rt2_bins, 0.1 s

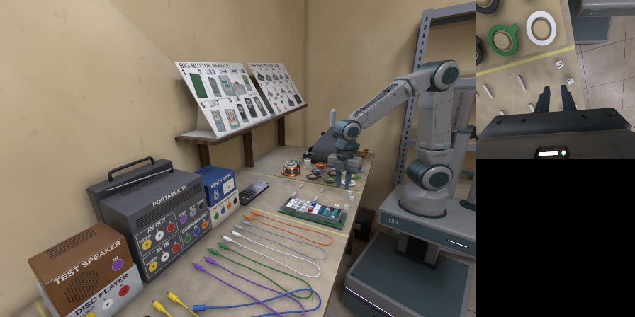R 362 -210 55, 0 0 -100, -6 100 0, 21. Base. Camera 1153 122 479, -60 -73 -33, -75 66 -9

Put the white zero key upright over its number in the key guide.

0 117 130 125 128 127 154 205 128 128 128
